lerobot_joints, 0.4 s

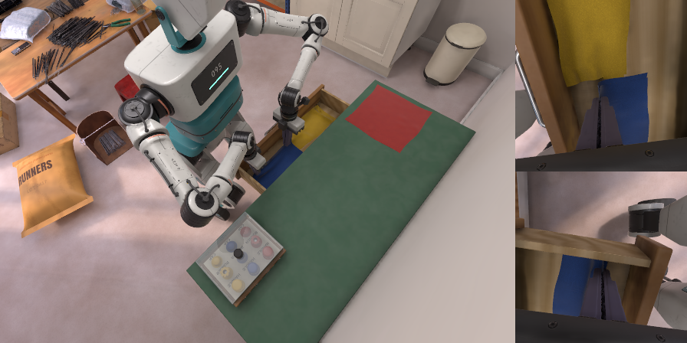R joints 77 24 -116 125 -123 68 30, 273 -56 709, 4 9 -100, -98 20 -3, 2. L joints 61 45 -96 124 -121 74 -20, 312 131 709, 0 -11 -99, 98 -20 3, 2. Torso joints 316. Base. Camera 631 -427 1702, -32 33 -89, 84 54 -10
{"right_j1.pos": 77.2, "right_j2.pos": 24.5, "right_j3.pos": -116.1, "right_j4.pos": 124.7, "right_j5.pos": -122.7, "right_j6.pos": 68.3, "right_j7.pos": 30.2, "right_grip.pos": 2, "left_j1.pos": 61.4, "left_j2.pos": 45.4, "left_j3.pos": -95.8, "left_j4.pos": 123.5, "left_j5.pos": -121.0, "left_j6.pos": 73.9, "left_j7.pos": -19.9, "left_grip.pos": 2, "t1.pos": 315.8, "forward.pos": 0.0, "left.pos": 0.0, "turn_left.pos": 0.0}

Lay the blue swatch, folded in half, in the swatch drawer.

{"right_j1.pos": 74.4, "right_j2.pos": 23.9, "right_j3.pos": -117.4, "right_j4.pos": 124.2, "right_j5.pos": -125.6, "right_j6.pos": 67.5, "right_j7.pos": 31.6, "right_grip.pos": 3, "left_j1.pos": 59.2, "left_j2.pos": 45.5, "left_j3.pos": -97.2, "left_j4.pos": 123.5, "left_j5.pos": -123.2, "left_j6.pos": 73.1, "left_j7.pos": -19.2, "left_grip.pos": 2, "t1.pos": 315.8, "forward.pos": -0.1, "left.pos": -0.1, "turn_left.pos": 0.0}
